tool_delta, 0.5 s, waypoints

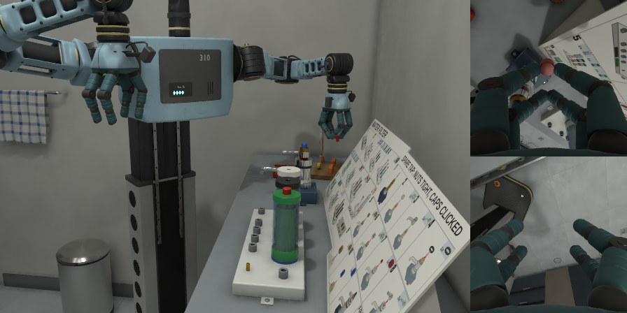R -226 114 790, -1 100 0, -46 0 -89, 56, tips 19 -36 131, 19 36 131, -19 36 131, -19 -36 131. L 318 251 1287, 1 100 1, 64 0 -77, 12, tips 18 13 131, 19 -16 131, -19 -7 128, -19 5 128. Base. Camera 464, 0 24 97, 100 0 0

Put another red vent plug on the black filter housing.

R500500500500500500501t500500500i500501500m500500500r500499500 L301574469500498503488t500491496i500515494m500508496r500492496 B500500500
